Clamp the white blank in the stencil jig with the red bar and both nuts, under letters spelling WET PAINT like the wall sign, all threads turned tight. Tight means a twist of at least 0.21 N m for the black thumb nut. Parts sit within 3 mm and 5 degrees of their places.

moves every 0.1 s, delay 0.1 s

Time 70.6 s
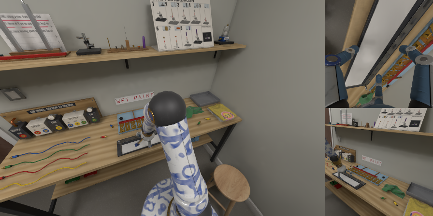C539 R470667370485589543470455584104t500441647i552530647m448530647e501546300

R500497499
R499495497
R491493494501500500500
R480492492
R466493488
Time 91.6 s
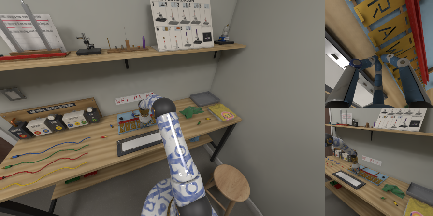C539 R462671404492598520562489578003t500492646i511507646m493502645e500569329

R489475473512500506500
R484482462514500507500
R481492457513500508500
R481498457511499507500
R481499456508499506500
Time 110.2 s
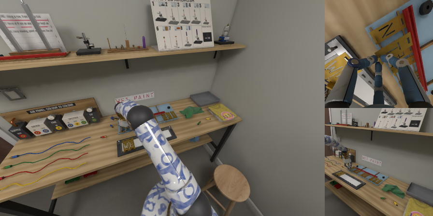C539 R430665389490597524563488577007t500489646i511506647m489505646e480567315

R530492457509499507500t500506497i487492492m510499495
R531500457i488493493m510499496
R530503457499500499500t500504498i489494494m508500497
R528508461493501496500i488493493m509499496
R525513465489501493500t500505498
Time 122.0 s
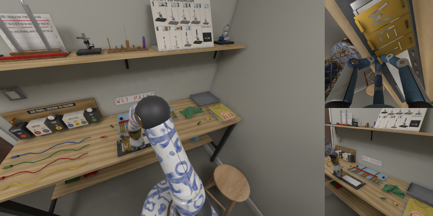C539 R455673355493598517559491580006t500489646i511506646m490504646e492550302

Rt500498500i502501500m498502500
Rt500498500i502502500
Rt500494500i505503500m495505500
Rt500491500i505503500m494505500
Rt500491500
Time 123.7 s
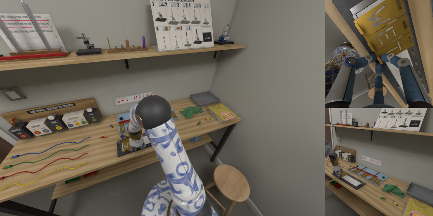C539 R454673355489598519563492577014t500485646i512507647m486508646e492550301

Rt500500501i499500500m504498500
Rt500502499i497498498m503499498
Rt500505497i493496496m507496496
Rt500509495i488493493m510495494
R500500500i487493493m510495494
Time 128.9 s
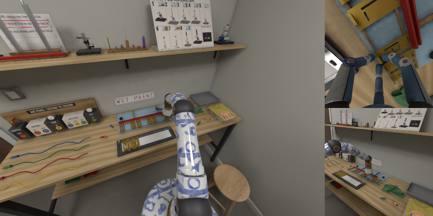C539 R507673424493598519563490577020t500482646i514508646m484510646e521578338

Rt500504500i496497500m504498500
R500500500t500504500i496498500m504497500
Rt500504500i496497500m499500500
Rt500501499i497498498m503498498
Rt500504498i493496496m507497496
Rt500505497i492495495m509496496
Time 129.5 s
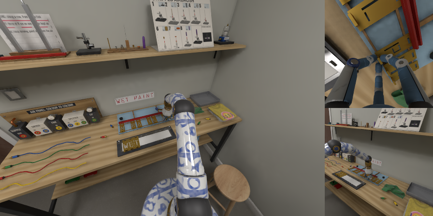C539 R506673424493598519563490577011t500487647i510506647m486507647e521578338

hold
Rm506499498
hold
R501499498i492495495
R502499495
R503498493
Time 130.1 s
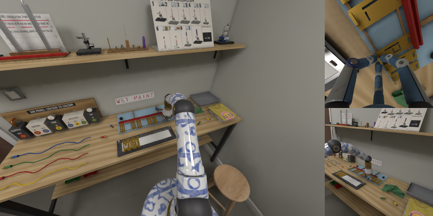C539 R507673423493598519563490577008t500488646i510506647m489506646e521578338

R503494493
R501486494
R498477494501500500500
R491474483507500502500m506500497
R484476469514500503500t500505498i490493494m508499497
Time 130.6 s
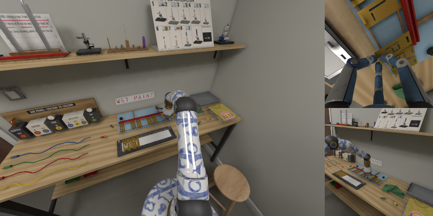C539 R507667420493598520563489577008t500488646i510506647m489506646e522572334

R479483459516500503500t500506497i489493493m509499496
R476493454514500503500i488492492
R476499453511500503500
R475500453508500503500t500503499i492495495m505500498
R475501454503500503500
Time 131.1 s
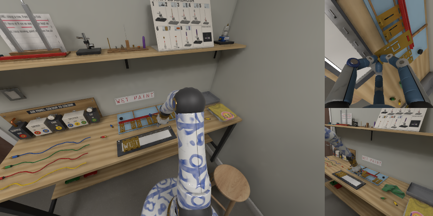C539 R494660397487588546564472571008t500488645i510506646m490506645e518550313

R475501455498499502500i491494495
R475501456493499500500t500504498i490494494
R474502457490499498500i489493493m506499497
R475507459487499497500t500505497i488492493m507499497
R478512465485500496500t500506497i487492492m508498496
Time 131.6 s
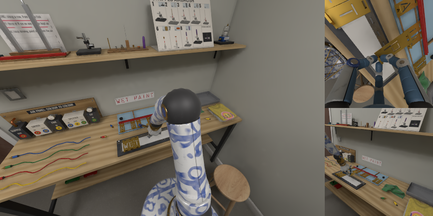C539 R479661372486591538564479574008t500488645i511506646m490506645e510543299

R484516475483500494500
R490517486484499494500i488493493
R495512494490500497500m508499497
R499505498497500499500t501504498i489494494m506500498
R500501499t501502499i491494495m504501499
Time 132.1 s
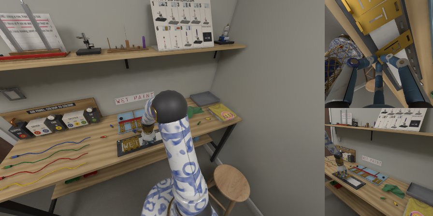C539 R473668362493598516562492578008t500489645i511506646m490506645e503547302

Rt501503499i490493494m505500498
R500500500t501504498i487492492m506499497
R500500500t501505497i486492491m508499496
Rt501505497
Rt501505498i488493493m507499497
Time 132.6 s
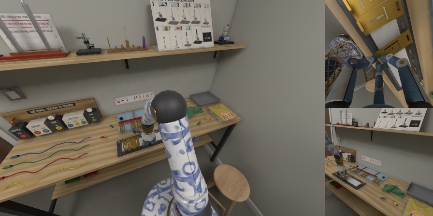C539 R473669362493598516562491578008t500488645i511505646m490506645e502547303

Rt501505498
hold
R500500500500501500500
R500501500502504499500
R499502501504507499500
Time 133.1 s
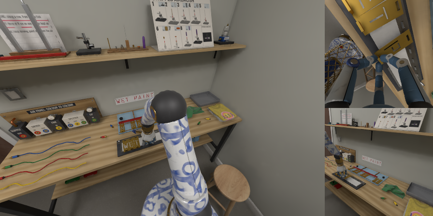C539 R473669362493598516562492578008t500489645i511506646m490506645e502547303

R499502500503505499500
R500502500
R501503500
R500505500t501505498i487492492
R500505500
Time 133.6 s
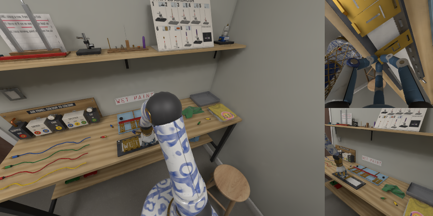C539 R473671362496598520567488573008t500489645i511506646m490506645e499548302

R500505500
R500504500
R500504500t501503498i490494494m505500498
Rt500501499i497498498m502500499
Rt500499500i501500500m499500500
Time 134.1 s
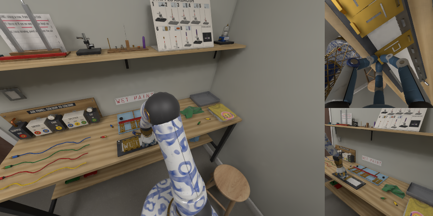C539 R473673362496598520567488573008t500488645i511506646m490506645e498549303

Rt500499500i501501500m499501500
Rt500498500i502501500m498502500
Rt500497500i502501500m497502500
Rt500493501i506503500m494504501
Rt500493501i505503500m494504501
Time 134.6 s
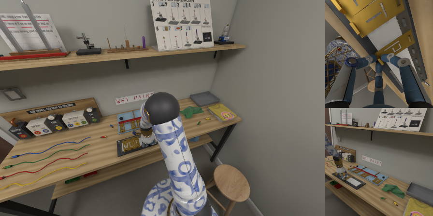C539 R473674362496598520567488573014t500485645i513507646m487507645e498549303

Ri504503500m496502501
hold
Rm499500500
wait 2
R500488501
R498476504501500501500
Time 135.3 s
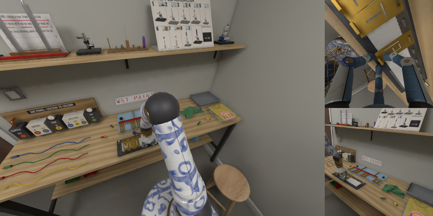C539 R473674362496598520567488573025t500479646i518510646m482510646e498549303

R492472514506500505500
R485474527511499508500m499500500
R480482538512498508500
R476492543511498507500
R474498546507498505500
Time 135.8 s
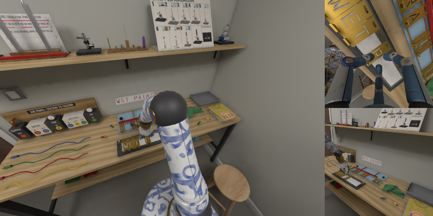C539 R467661373487594532567485572026t500479646i518510646m482510646e501546300

R475501546502498502500
R475505544497498498500e487528535
R477510541492498495500
R483515531489499493500
R489517520488499492500
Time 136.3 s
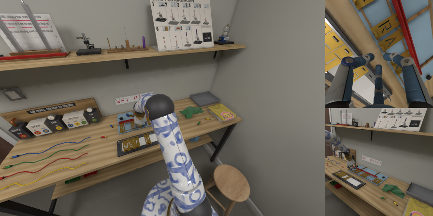C539 R454661395484593533565485574026t500479646i518510646m481510646e495560317

R494511509492499495500
R498505503
hold
hold
R500500501
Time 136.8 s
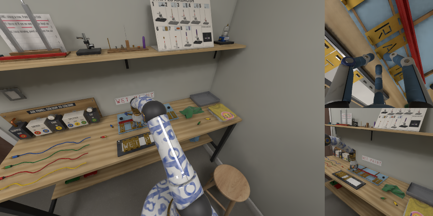C539 R450667402493598519563490577026t500479646i518510646m481510646e490571326

hold
hold
hold
R501504500500499500500
R501508501500498500500
R501510501
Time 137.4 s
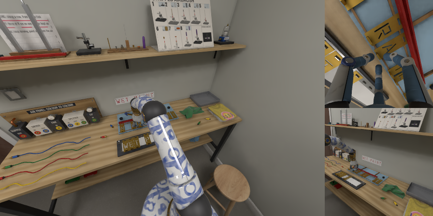C539 R451668403492598519563490577026t500479646i518510646m481510646e490571326

R500511500t500502500i498499500m502499500
R500510500t500504500i496498500m504498500
R500507500
Rt500504500i496498500m504498500
Rt500504500i496498500m504498500
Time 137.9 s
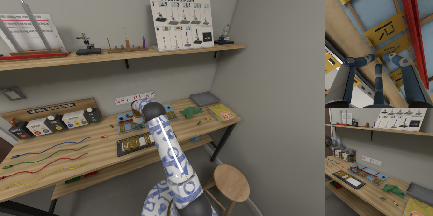C539 R451673403492598519562490578020t500482646i515509647m484509646e490574328

Rt500504500i496498500m504498500
Rt500504500i496497500m504498500
Rt500504500i496497500m504498500
Rt500502501i499500500m501500500
Rt500502499i495498497m504498498
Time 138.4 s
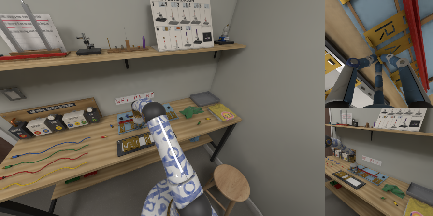C539 R451673403492598519562490578010t500488646i512506647m488506647e490574328

Rt500504497i490495494m508496495
Rt500507495i487493492m511494493
hold
Rt500505497m509498496
R501499498t500504498
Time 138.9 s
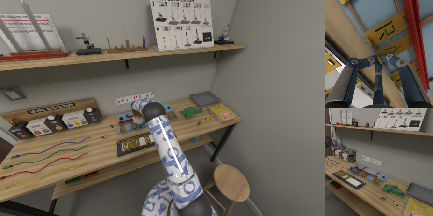C539 R451674403492598519562490578005t500490645i511506646m491503645e490574328

R502499495
R503498493i489494494m509499496
R503494493m509500496
R503485494
R504477494501500500500
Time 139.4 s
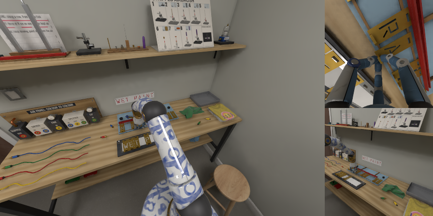C539 R452673401492598519562490578005t500490645i511506646m491503645e491571326

R513474485507500503500
R523475473512500506500
R532483464513500506500i487494493m508500496
R535493461511500504500
R535500460
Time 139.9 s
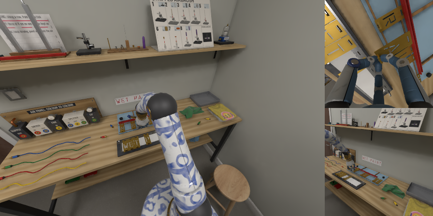C539 R461661390485593534563482576005t500491644i511506647m491504645e499553311

R534503460499500499500
R532507463492500497500
R529512468487500495500
R521517478485501493500
R512519487484500493500t501503499i487494492m509501497
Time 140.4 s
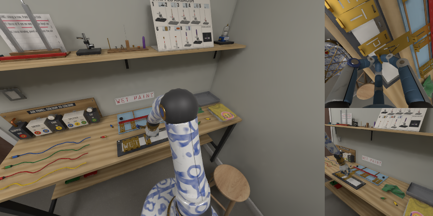C539 R477662371486593533562482576005t500491644i511506647m491504645e509544300

R505513494489500496500
R502506498
R501501498t500504498i488494494m508496495
hold
R500500500
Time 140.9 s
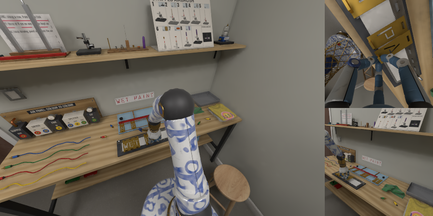C539 R482669365493598516562492578005t500491645i511506646m492505645e508547305

hold
hold
R503502501504499499500
R504505501507497498500
R502506500
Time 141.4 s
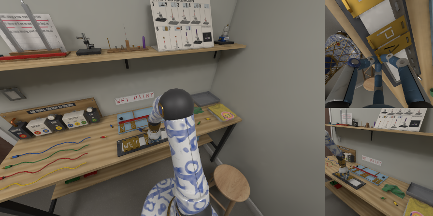C539 R483670365494598518561489578005t500491645i511506647m491503645e507547304

R501505500
R501505501
R500505500
R500504500i488494493m508499496
R500503500t500503498i491496495m506499497
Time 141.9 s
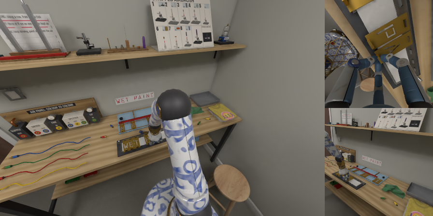C539 R484673366495597522560486579005t500491645i511505647m492503645e506548305

R500502500t500501499i497499498m502500499
Rt500499500i500501500m499500500
Ri501501500m498501500
Rt500498500i501501500
Rt500497500i502501500m497502500
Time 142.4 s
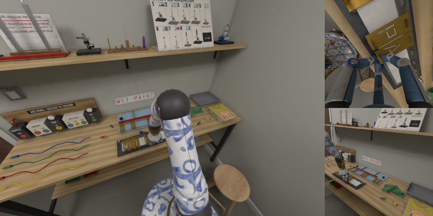C539 R484674366495597522560486579007t500490645i513507647m491503644e505548306

Rt500493501i505503500m495504501
Rt500490502i505504500m493505502
Rt500493502i504503500m494505502
hold
hold
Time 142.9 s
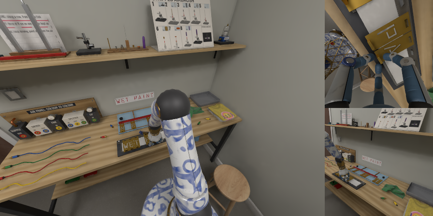C539 R484674366495597522560486579024t500480646i518510647m484509646e505548306

Rm499501500
Rm499501500
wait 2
R500488501
R499476504502500500500t500499500
R496471516507500503500
R493473530512501506500
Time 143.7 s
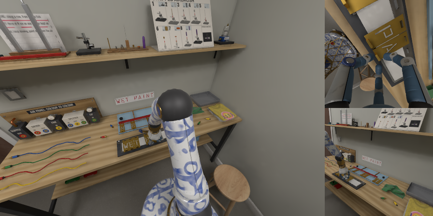C539 R484670366495597522560485579026t500479647i519510647m482510646e506546302

R490483542513501507500
R488492548511501506500
R487498551506501504500
R487500552501501501500
R488505550495501499500e494529538
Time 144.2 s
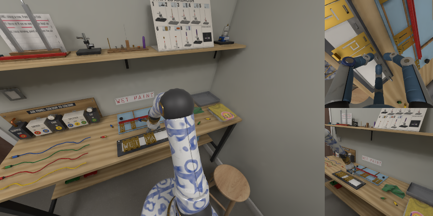C539 R478660390486590540563477574026t500478647i519510647m482510646e508549308

R488510545490501497500e493536542
R491515534487501496500
R494517521486501495500
R497512510491500497500
R499505504
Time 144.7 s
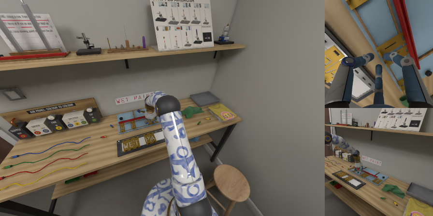C539 R473666410492597521563488576027t500478647i519510647m482510646e503568328

hold
hold
R500500501
hold
hold
R501503501
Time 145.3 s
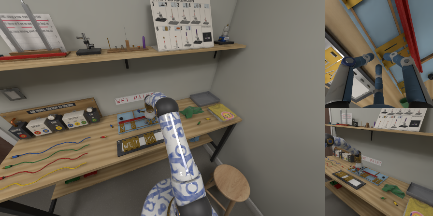C539 R472667411493598519563490577027t500478647i519510647m482510646e502570330

R501507502500499500500
R501510502
R500511501t500503500i497499500m502499500
R500510500t500505500i495498500m504498500
R500507500t500505500i495497500
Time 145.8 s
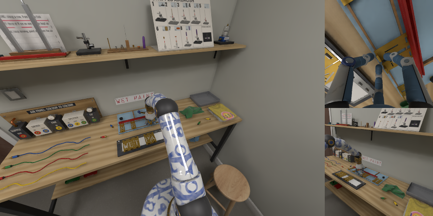C539 R473672412492598519563490577026t500479647i518510647m482510646e502573332

Rt500505500i495497500m504498500
Rt500505500i495497500m504498500
Rt500505500i495497500m504498500
Rt500501500i495497500m504497500
Rm500500499
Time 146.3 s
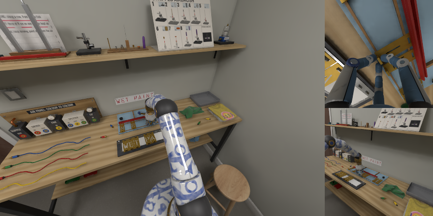C539 R473673412492598519562490577012t500486647i511506647m487508647e502573332

Rt500505498i495497497m505498498
Rt500509496i492495494m509496495
hold
Ri492495495
Rt500506497i491494495m506498497
Rt500505498
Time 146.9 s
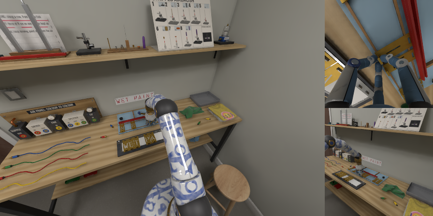C539 R473673412492598519562490577007t500489646i510506647m489505646e502573332

R501499498
R502499495
R502498493m506500498
R502495493
R502486494
R503478494502500501500t500504498i490493494
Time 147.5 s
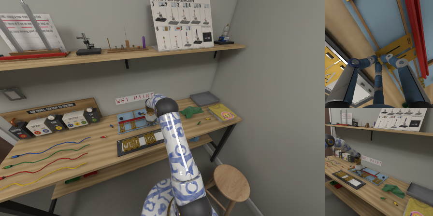C539 R473672409492598519562490577007t500489646i511506647m490505646e503571330

R508474483507500502500
R514475470513500504500t500505497i488492492m508500496
R519483459514500504500t500506497i487492492m509499496
R521493454511500503500m510499496
R522500453
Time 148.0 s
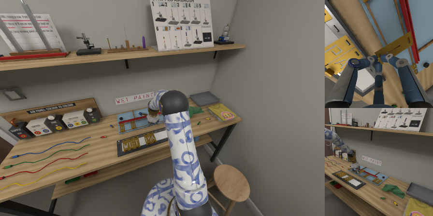C539 R479661397488593535563480575006t500490646i511506647m490505645e508553315

R522503454498500500500t500504498i489493493m508501497
R520507458492500498500t500505497i488493492m509500496
R517512463487500496500i487492492
R512516474484500495500t500506497i487493493m508495495
R507518485484500495500
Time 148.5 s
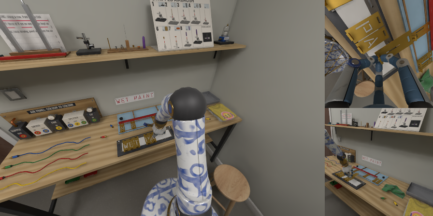C539 R490663374489594531563482576006t500490645i511506647m491506646e514544302

R504513494489500497500
R502506498t500504498i489494494m507498496
Rt500503499i491495495m506500497
hold
hold
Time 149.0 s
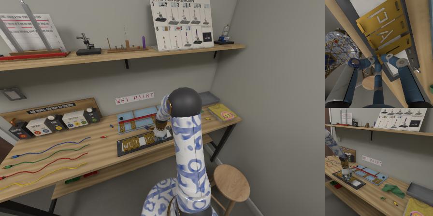C539 R492669369493598516562491578006t500491645i511506647m490504645e513547307

hold
hold
R500499500505496498500
R500499499509493496500
hold
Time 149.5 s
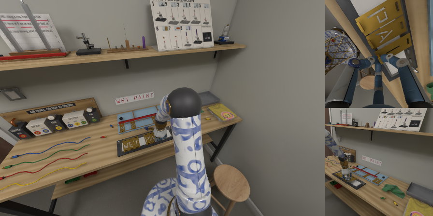C539 R492669369495598521559486580006t500491645i511506647m490504645e512547306

R500499500502499499500
hold
hold
Ri490495495m506501498
hold
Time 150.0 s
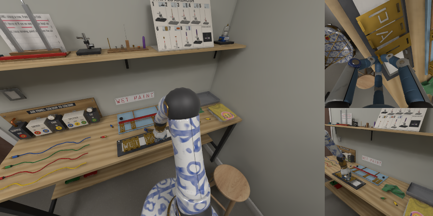C539 R492669369496597524557482581006t500491645i511506647m490504645e511546304

hold
R501502500501499502500
R502505499
R502506499500500502500
R501505500
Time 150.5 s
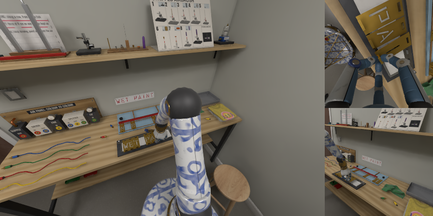C539 R493670369494597525556483581006t500491645i511506647m490505645e512546305

R501505500
R500505500
R500504500
R500503500t500502499i492495496m505500498
R500502500t500501500i497498499m502500500
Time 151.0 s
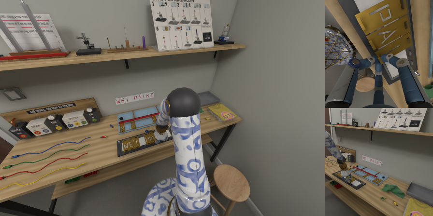C539 R493673369493597525557484581006t500491645i511506647m490505645e512547307

Rt500499500i501500500m499500500
Ri501501500m499501500
Rt500498500i502501500m498502500
Rt500497500m497502500
Rt500493500i505503499m494504500
Rt500489501i505503499m493504501
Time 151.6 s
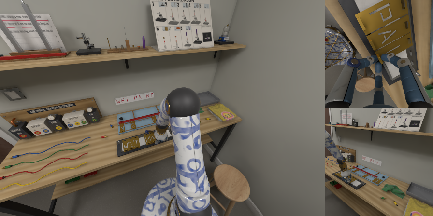C539 R493673369493597525557484581011t500488645i514508648m488506645e512547307

Rt500492501m495504501
hold
hold
hold
R499488500
R496477501501500500500m499500500
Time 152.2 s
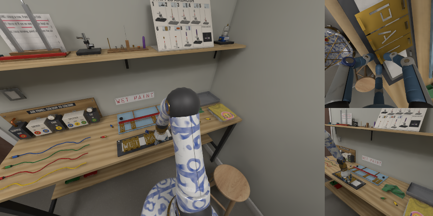C539 R493673369493597525557484581026t500479646i519510647m482510646e512547307

R484473503506500503500
R471474507511500507500
R461482510512501508500
R455492512511501509500
R451498514508500508500
